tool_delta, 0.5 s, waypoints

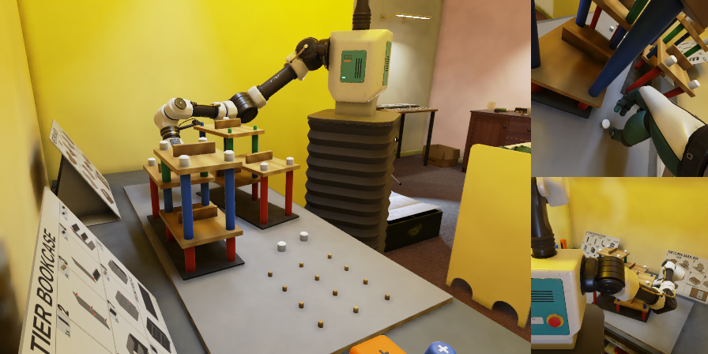R -280 368 1172, 1 100 0, 49 0 -87, 30, tips 15 24 124, 23 69 125, 6 69 125, -10 40 66, -22 39 59. Base. Camera 450, 0 30 96, 100 -1 0

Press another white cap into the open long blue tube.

R500498524501497501501t500499500i501500500r500500499l500500499 B500500500
